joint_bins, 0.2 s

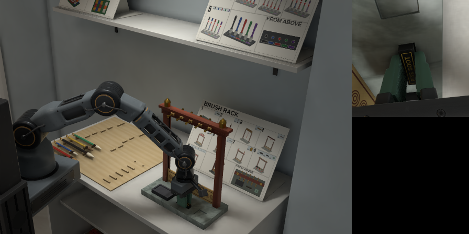R joints 70 58 77 -1 45 36, 244 -519 38, -1 -1 -100, -96 27 0, 15. Torso joints 496. Base. Camera -914 -1003 986, 82 37 -43, 42 -91 2

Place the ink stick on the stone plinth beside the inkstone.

128 128 129 128 128 128 76 128 128 128 128
